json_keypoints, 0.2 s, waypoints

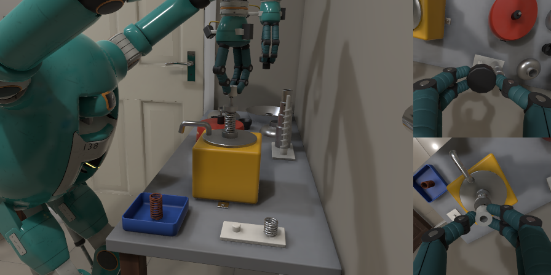R 517 -22 254, 0 -1 -100, 39 92 -1, 13, tips 0 -15 146, 12 15 146, -12 15 146. L 555 239 304, 0 0 -100, -32 95 0, 34, tips 0 26 145, 12 -25 146, -12 -25 146. Camera 690 -731 368, -29 91 -31, 95 31 1
{"right": {"points": [517.0, -20.8, 374.0, 510.7, -37.2, 254.2, 523.3, -7.1, 253.9], "thumb": [0.0, -15.2, 145.5], "index": [11.5, 14.6, 146.4], "middle": [-11.5, 14.5, 146.4]}, "left": {"points": [554.9, 238.7, 423.6, 546.8, 264.1, 303.6, 563.9, 213.1, 303.7], "thumb": [0.0, 26.3, 144.8], "index": [11.5, -24.5, 146.0], "middle": [-11.5, -24.6, 146.1]}}

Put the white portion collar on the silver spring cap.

{"right": {"points": [516.9, -20.8, 360.9, 513.0, -31.5, 241.0, 520.9, -12.6, 240.8], "thumb": [0.0, -3.3, 141.1], "index": [11.5, 4.7, 142.7], "middle": [-11.5, 4.7, 142.7]}, "left": {"points": [555.0, 238.7, 423.1, 549.2, 257.1, 303.1, 561.6, 220.1, 303.2], "thumb": [0.0, 3.3, 136.7], "index": [11.5, -6.9, 140.7], "middle": [-11.5, -5.7, 140.1]}}
